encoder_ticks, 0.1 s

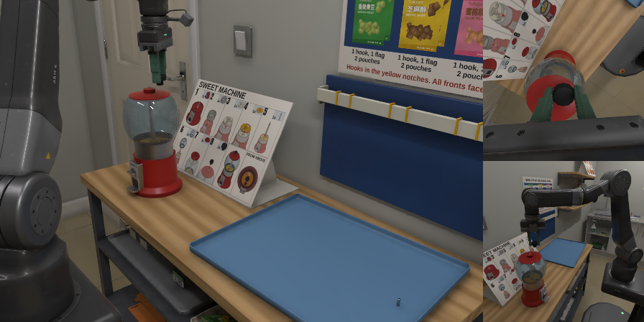R joints -40 34 58 0 88 -87, 532 313 332, 1 0 -100, -80 -60 -1, 30. Torso joints 455. Base. Camera -74 -699 560, 61 70 -37, 75 -66 0
1590,2439,2704,2045,3045,1062,30,455,0,0,2048

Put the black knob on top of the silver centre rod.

1554,2469,2653,2045,3066,1035,21,455,0,0,2048
